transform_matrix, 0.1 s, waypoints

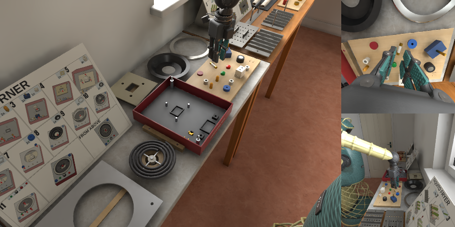R 672 -415 79, 0 1 -100, -40 -92 -1, 21. Camera 355 396 664, 37 -57 -74, -83 -56 1
matrix: 0.916 -0.400 0.000 0.672 -0.400 -0.916 0.006 -0.415 -0.002 -0.006 -1.000 0.079; gripper: 0.021

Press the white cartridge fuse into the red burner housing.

matrix: 0.920 -0.391 -0.004 0.662 -0.391 -0.920 0.005 -0.412 -0.006 -0.003 -1.000 0.059
